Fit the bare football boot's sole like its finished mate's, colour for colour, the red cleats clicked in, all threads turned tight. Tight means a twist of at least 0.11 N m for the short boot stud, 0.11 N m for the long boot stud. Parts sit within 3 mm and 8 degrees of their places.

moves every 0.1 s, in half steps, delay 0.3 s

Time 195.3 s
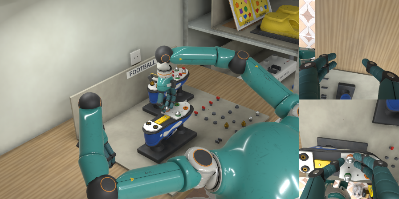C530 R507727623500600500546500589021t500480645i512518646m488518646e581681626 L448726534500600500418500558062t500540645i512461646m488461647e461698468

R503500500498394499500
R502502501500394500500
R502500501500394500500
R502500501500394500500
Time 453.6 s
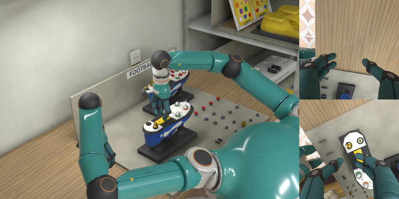C530 R505718596498600504453495588028t500477645i512522646m488522647e574680619 L448726534501600500418500558062t500540645i512461646m488461647e461698468

R590526546500488497500
R592530545498488496500
R590532544497488498500e591522542
R589536545498488499500
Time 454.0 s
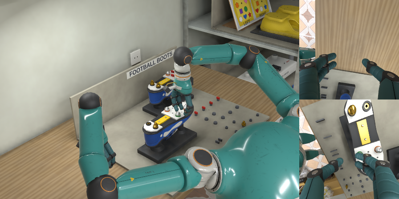C530 R528722607498600503445496583028t500477645i512522646m488522647e598681637 L448726534501600500418500558062t500540645i512461646m488461647e461698468

R590536544500488497500
R588538542500488497500
R586540543498488499500
R586542543498488499500e601528506
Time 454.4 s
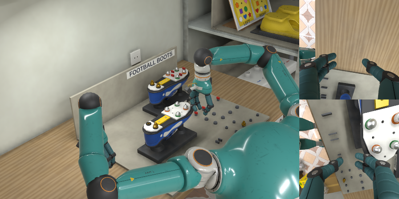C530 R548729617498600502437498578028t500477645i512522646m488522647e619687645 L448726534501600500418500558062t500540645i512461646m488461647e461698468

R587542544500488497500e602524498
R587544541500488497500e598524490
R582546540498488499500e597520481
R575544537498490499500
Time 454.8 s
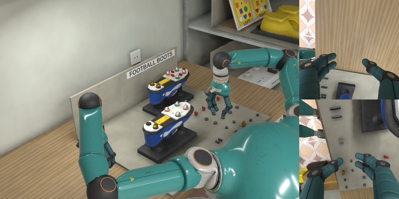C530 R567738626499600501430498572028t500477645i512522646m488522647e641693647 L448726534501600500418500558062t500540645i512461646m488461647e461698468

R569542532500490497500
R553538526500490497500
R540532520498492499500
R526524512
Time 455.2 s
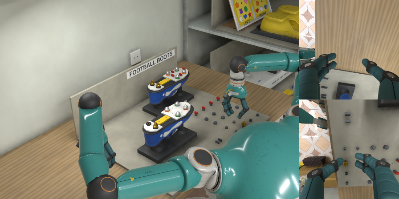C530 R584748635499600500425500566028t500477645i512522646m488522647e660697642 L448726534501600500418500558062t500540645i512461646m488461647e461698468

R515518507
R505510504
hold
hold
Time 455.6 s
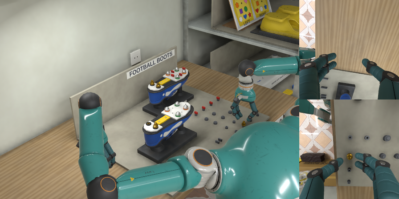C530 R592754639500600500422500562028t500477645i512522646m488522647e667699639 L448726534500600500418500558062t500540645i512461646m488461647e461698468

hold
hold
R500518500
R498534499
R498532499
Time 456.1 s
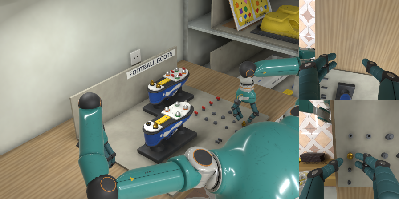C530 R592755639500600500422500562028t500477645i512522646m488522647e667699639 L448726534500600500418500558062t500540645i512461646m488461647e461698468

R500518500
R500508500
hold
R500502500
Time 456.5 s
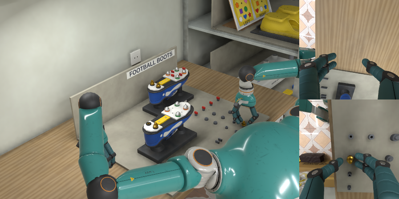C530 R592760639500600500422501562028t500477645i512522646m488522647e667701640 L448726534500600500418500558062t500540645i512461646m488461647e461698468

hold
hold
hold
Rt500504500i500496500m500495500
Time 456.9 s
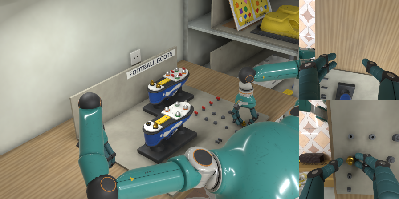C530 R592761639500600500422500562028t500477645i512522646m488522647e667701640 L448726534500600500418500558062t500540645i512461646m488461647e461698468

hold
Rt500504500i500496500m500495500
Rt500504500i500496500m500495500
Rt500504500i500496500m500495500
Rt500504500i500496500m500495500
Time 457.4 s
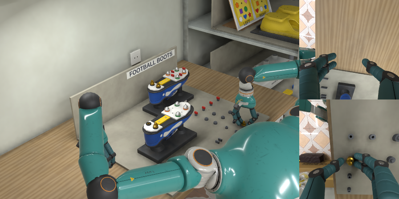C530 R592761639500600500422500562021t500480645i512519646m488518647e667701640 L448726534500600500418500558062t500540645i512461646m488461647e461698468

Rt500504500i500496500m500499499
Rt500499500i500496500m500500499
Rt500499500i500496500
Ri500498500
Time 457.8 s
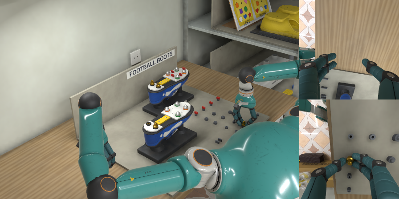C530 R592761639500600500422500562013t500485646i512514646m488514647e667701640 L448726534500600500418500558062t500540645i512461646m488461647e461698468

Rt500505498i500498499m500497499
Rt500509497i500496498m500494498
hold
Ri500495498m500494498
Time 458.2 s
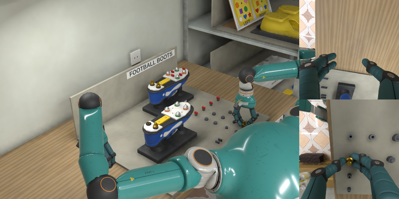C530 R592761639500600500422500562013t500483646i512512647m488515646e667701640 L448726534500600500418500558062t500540645i512461646m488461647e461698468

hold
Ri500494498
Rm500494498
R500498500t500507498
R500494500
R500482500t500508497m500493498
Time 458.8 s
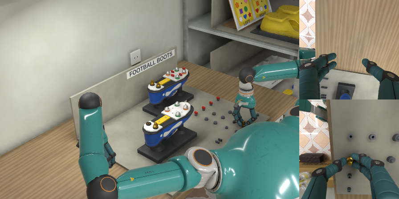C530 R592761639500600500422500562010t500486645i512512646m488514646e667701640 L448726534500600500418500558062t500540645i512461646m488461647e461698468

R498468499500498500500
R486452495500496500500
R465438486500494500500i500493497m500493497
R443434479500492500500
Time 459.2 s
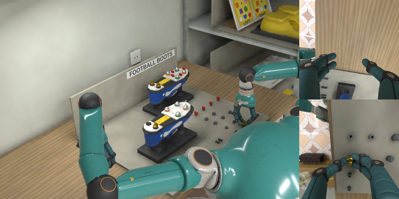C530 R592759639500600500422500562009t500486645i512512646m488513646e667700640 L448726534500600500418500558062t500540645i512461646m488461647e461698468

R425436473500490500500
R416442468500488500500t500509496
R411446468500486500500m500493497e394476520
R410450466500486500500e396472511
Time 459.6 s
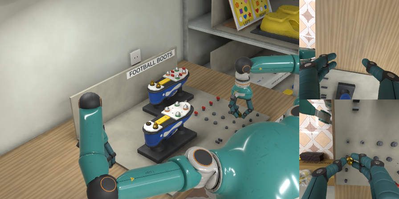C530 R583745635500600500418500558009t500486645i512512646m488513646e654698645 L448726534500600500418500558062t500540645i512461646m488461647e461698468

R408454465500486500500m500492497e394478504
R407460464500486500500e398466492
R404462464500486500500e403458482
R404462464500486503500e404462474
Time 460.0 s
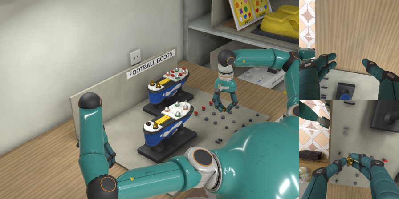C530 R564734628500600500413500549009t500486645i512512646m488513646e631693648 L448726534500600500418500558062t500540645i512461646m488461647e461698468

R404466464500486503500e405472470
R404468464499486502500e410462459
R402472463500488500500e409464451
R402474463502488501500e407476447
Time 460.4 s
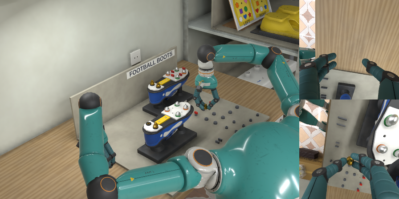C530 R545727621501600500409501541009t500486645i512512646m488513646e614686644 L448726534500600500418500558062t500540645i512461646m488461647e461698468

R402478463502486501500e408488442
R401482462499486502500e409494435
R399486461499486502500
R404494464502486501500
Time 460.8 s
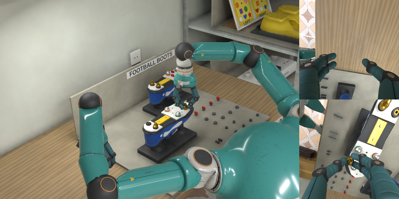C530 R524720613501600500405501532009t500486645i512512646m488513646e594679634 L448726534500600500418500558062t500540645i512461646m488461647e461698468

R413504469502486501500
R428516473499488502500
R447526480499492502500
R466528489500494503500
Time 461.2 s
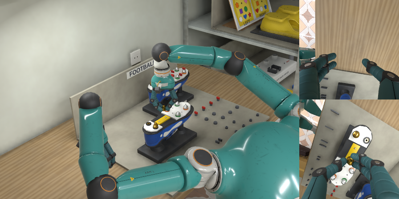C530 R500717604501600500402501520009t500486645i512512646m488513646e569680613 L448726534500600500418500558062t500540645i512461646m488461647e461698468

R482526497
R493518500
hold
hold
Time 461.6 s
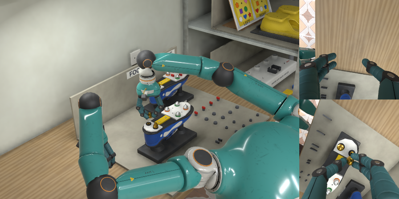C530 R490723600500600500401500514009t500486645i512512646m488513646e562684605 L448726534500600500418500558062t500540645i512461646m488461647e461698468

hold
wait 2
R501508496
R500514493
R499512494
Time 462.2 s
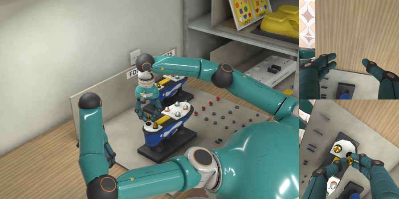C530 R489724600500600500401500514009t500486645i512512646m488513646e562684605 L448726534500600500418500558062t500540645i512461646m488461647e461698468

R500508497
R500506500
R500504500
R500504500
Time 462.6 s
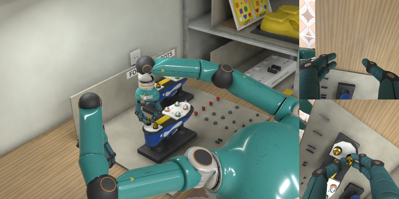C530 R489726599500600500401500514009t500486645i512512646m488513646e562685606 L448726534500600500418500558062t500540645i512461646m488461647e461698468

hold
hold
R500500500500544500500
R498500499501588498500
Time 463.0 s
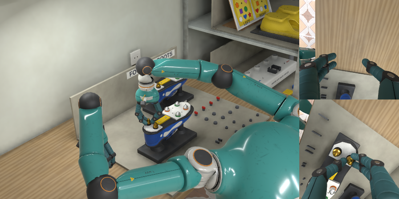C530 R489727599500600500401500514009t500486645i512512646m488513646e562686607 L448726534500600500418500558062t500540645i512461646m488461647e461698468

R498500499501604498500t500508497i500494498m500493497
R498500499502606501500
R498500499502608501500
R498500499500608500500t500507497i500495498
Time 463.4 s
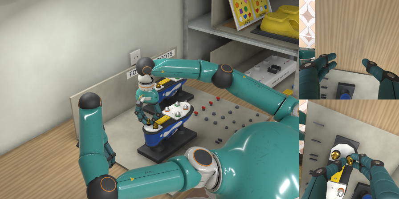C530 R489727598500600500410500544009t500486645i512512646m488513646e562685606 L448726534500600500418500558062t500540645i512461646m488461647e461698468

R498500499500606500500
R498500499500606500500
R498500499500606500500e503488492
R500500500502606501500
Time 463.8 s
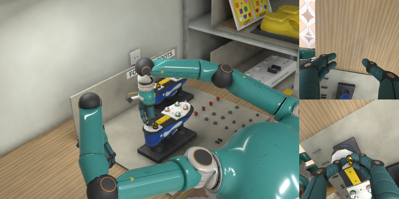C530 R489727598500600500479500598009t500486645i512512646m488513646e562684605 L448726534500600500418500558062t500540645i512461646m488461647e461698468

R500500500502606501500
R500500500500606500500
R499500502500606500500
R500500500500600500500
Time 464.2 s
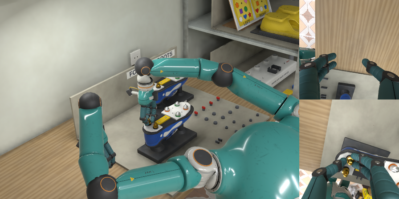C530 R489728598500600500555500584009t500486645i512512646m488513646e563682604 L448726534500600500418500558062t500540645i512461646m488461647e461698468

R500500500500562500500
R500500500500522500500
hold
hold
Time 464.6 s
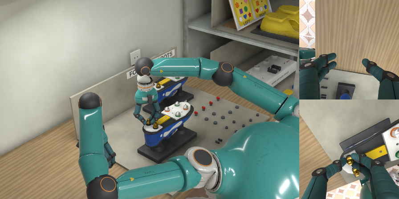C530 R488728599500600500597500525009t500486645i512512646m488513646e562681603 L448726534500600500418500558062t500540645i512461646m488461647e461698468

Rt500506498i500495498m500495498
R500498497t500502499i500498499m500498499
R501492498t500499500i500501500m500501500
R501486498500492500500t500498500i500502500m500502500
R501484498500458500500
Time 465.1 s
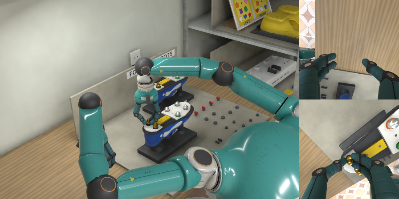C530 R488727599500600500598500521010t500486645i512512646m488513646e562681603 L448726534500600500418500558062t500540645i512461646m488461647e461698468

R500492497500422500500m500501500
R500498500500406500500t500499500i500502500m500501500
R500500500498402499500
R502500501500400500500m500502501
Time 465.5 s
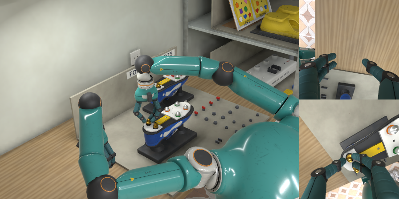C530 R489725598500600500587500550013t500484645i512514646m488515646e562681602 L448726534500600500418500558062t500540645i512461646m488461647e461698468

R501500498500402500500i500501501
R503500500500402500500t500499501
R503500500500400500500
R502500501500400500500t500499500
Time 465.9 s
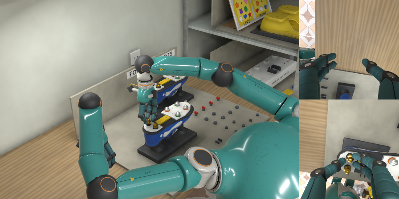C530 R489725598500600500531500595015t500483645i512516646m488516646e562682603 L448726534500600500418500558062t500540645i512461646m488461647e461698468

R502500501500400500500
R502500501498400499500
R502500501498402499500
R502500501500402500500
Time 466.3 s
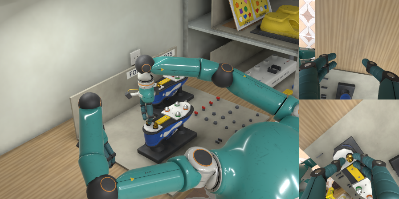C530 R489725598500600500458500591017t500482645i512516647m488516647e562684605 L448726534500600500418500558062t500540645i512461646m488461647e461698468

R502500501500406500500
R499500502500434500500
R500502500500464500500
R500500500500484500500
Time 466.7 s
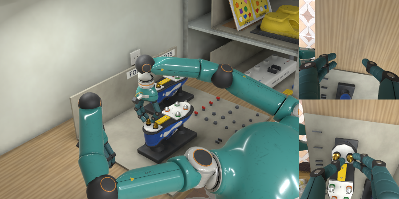C530 R490725599500600500408500540017t500482645i512516647m488516647e562685605 L448726534500600500418500558062t500540645i512461646m488461647e461698468

hold
hold
hold
Rt500505500i500494500m500495500
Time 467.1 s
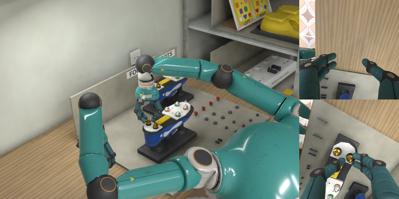C530 R489725599500600500403500523017t500482645i512516647m488516647e562685605 L448726534500600500418500558062t500540645i512461646m488461647e461698468

R499500502
R499500502500502500500t500505500i500494500m500495500
R500500500t500505500i500494499m500495500
Rt500505500i500494500m500495500
R500500500500502500500t500499500i500499500m500495500
Rt500502499i500498499m500498499
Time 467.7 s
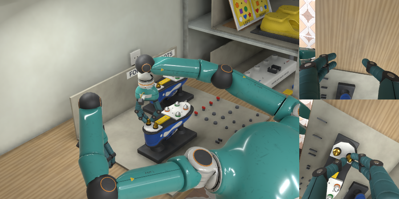C530 R489725599500600500403500524007t500487645i512510647m488511647e562685605 L448726534500600500418500558062t500540645i512461646m488461647e461698468

R500502500500508500500t500506498i500496498m500496498
R500500500500544500500t500506498m500497498e502492497
R500500500500582500500
R498500499500600500500m500496498
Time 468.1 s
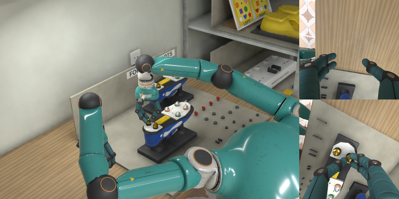C530 R489725599500600500403500526004t500488646i512509647m488509647e562685605 L448726534500600500418500558062t500540645i512461646m488461647e461698468

R498500499500604500500i500495498
R498500499500604500500
R498500499500604500500
R498500499501606498500
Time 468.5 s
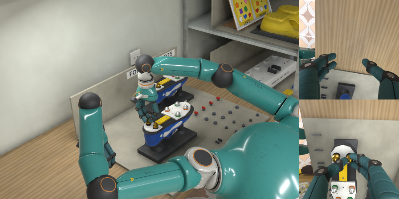C530 R489725598500600500435500576004t500488646i512509647m488510647e562684604 L448726534500600500418500558062t500540645i512461646m488461647e461698468

R498500499501606498500
R498500499502604501500
R498500499502604501500t500506498
R500500500500604500500m500495498
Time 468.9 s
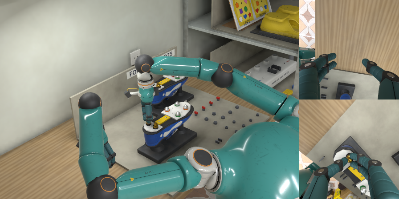C530 R489725598500600500508500600004t500489646i512509647m488510647e561683603 L448726534500600500418500558062t500540645i512461646m488461647e461698468

R500500500500604500500
R500500500500604500500e499490494
R500500500500604500500
R500500500500604500500t500506497i500494497
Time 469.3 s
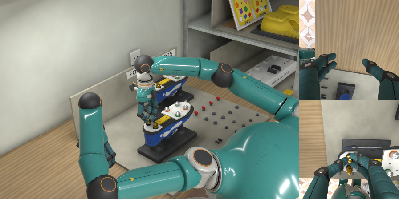C530 R488725599500600500576500565003t500489646i512509647m488510647e562682602 L448726534500600500418500558062t500540645i512461646m488461647e461698468

R500500500500604500500
R500500500500604500500
R500500500500604500500
R500500500500604500500
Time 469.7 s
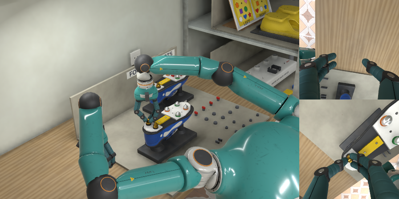C530 R488725599500600500600500493003t500489645i512509647m488510647e562680602 L448726534500600500418500558062t500540645i512461646m488461647e461698468

R500500500501606498500
R500500500501604498500
R501500498502604501500e506482495
R501500498502604501500
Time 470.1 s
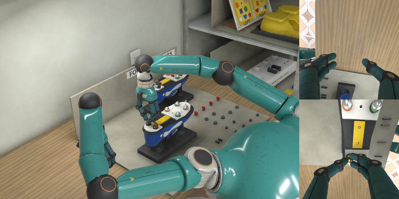C530 R489725599500600499566500425003t500489645i512509647m488510647e562679601 L448726534500600500418500558062t500540645i512461646m488461647e461698468

R501500498500604500500
R501500498500606500500
R501500498500604500500
R501500498500604500500
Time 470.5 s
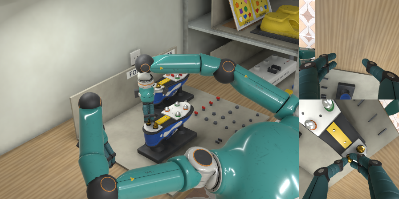C530 R489725599500600500494500400003t500489645i512509647m488510647e563676600 L448726534500600500418500558062t500540645i512461646m488461647e461698468

R500500497501598498500
R498500499501562498500
R500500500500522500500i500496498
hold
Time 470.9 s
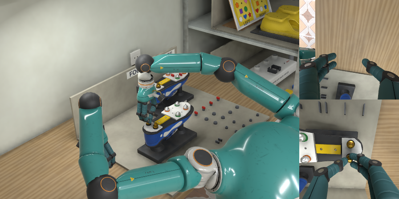C530 R489725599500600500426500433003t500489645i512509647m488510647e564675598 L448726534500600500418500558062t500540645i512461646m488461647e461698468

hold
Rt500505498i500497499m500496499
R500500500500492500500t500502500i500499500m500499500
R500500500500456500500t500499500i500501500m500501500
